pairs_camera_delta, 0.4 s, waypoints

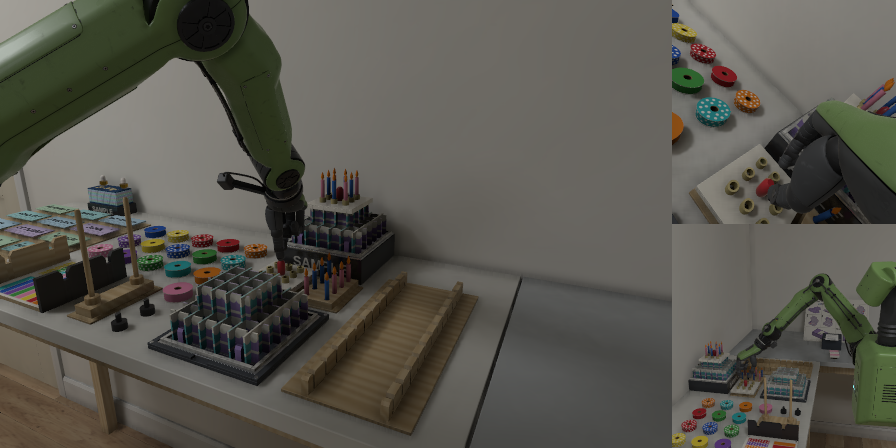R -101 45 866, -3 92 39, 8 -38 92, 11, tips 15 29 125, 15 65 126, 6 43 74, -10 40 66. Base. Camera 367, 0 -96 -29

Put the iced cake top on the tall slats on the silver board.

position x=-1 y=+25 z=+8 rotation rx=-2.6 ry=+3.2 rz=-1.4 grip=-1 index index_x=+0 index_y=+0 index_z=+0 middle middle_x=+0 middle_y=+0 middle_z=+0 ring ring_x=+1 ring_y=+0 ring_z=+0 | base forward=+0 left=+0 turn_left=+0.0
